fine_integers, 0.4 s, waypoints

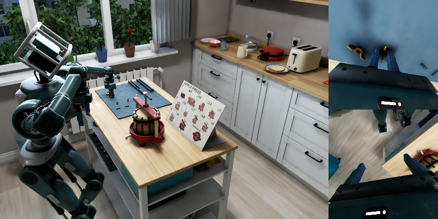R 248 -151 360, -1 0 -100, -1 100 0, 110. L 181 731 25, 0 0 -100, 57 -82 0, 22. Base. Camera 631 -1225 1000, -1 87 -49, 100 1 -1
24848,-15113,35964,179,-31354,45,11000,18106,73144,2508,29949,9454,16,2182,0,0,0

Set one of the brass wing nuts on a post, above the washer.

24849,-15119,35962,177,-31353,43,11000,18991,71741,8440,29945,9445,14,0,-15,17,-1
